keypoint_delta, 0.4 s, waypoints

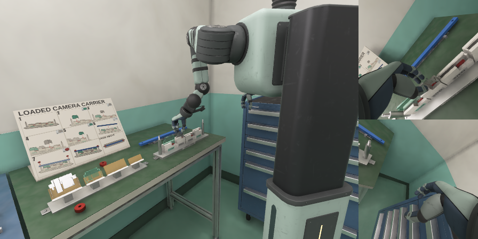R 384 210 1021, 0 100 0, -22 0 98, 46, tips 13 10 105, 20 69 105, 5 68 105, -8 34 56. L -9 303 899, -2 100 3, 78 4 -63, 15, tips 12 -26 104, 20 -53 105, 5 -53 105, -8 -34 51. Base. Camera 391, -1 25 97, 100 4 0

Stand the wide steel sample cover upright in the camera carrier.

R500500500500500500500500500t500499500i500500500r500500500 L499497500504500497497499502t500502500i500498500m500498500r500501504
